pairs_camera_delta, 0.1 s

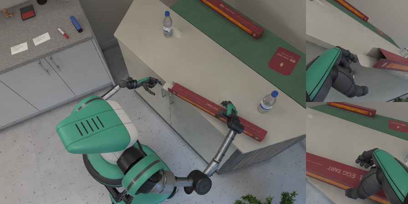R 391 46 1430, -35 7 93, 55 -79 27, 71, tips 15 4 124, 21 90 126, 4 90 125, -12 91 121, -27 88 110. L 26 -87 1597, 81 58 3, -54 78 -32, 47, tips 15 -5 124, 15 -89 125, 6 -44 74, -10 -40 67, -22 -39 60. Base. Camera 1413, -9 -42 -90

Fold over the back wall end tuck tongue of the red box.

R: position x=+1 y=+7 z=+18 rotation rx=-0.4 ry=+0.5 rz=+0.4 grip=-1 thumb thumb_x=+0 thumb_y=+1 thumb_z=+0 index index_x=+0 index_y=+1 index_z=+0 middle middle_x=+0 middle_y=-1 middle_z=+0 ring ring_x=+0 ring_y=-1 ring_z=+0 little little_x=-1 little_y=+2 little_z=-1 | L: position x=+0 y=+0 z=+0 grip=-4 thumb thumb_x=+0 thumb_y=-4 thumb_z=+0 index index_x=+0 index_y=+0 index_z=+0 middle middle_x=+0 middle_y=+0 middle_z=+0 ring ring_x=+0 ring_y=+0 ring_z=+0 little little_x=+0 little_y=+0 little_z=+0 | base forward=+0 left=+0 turn_left=+0.0
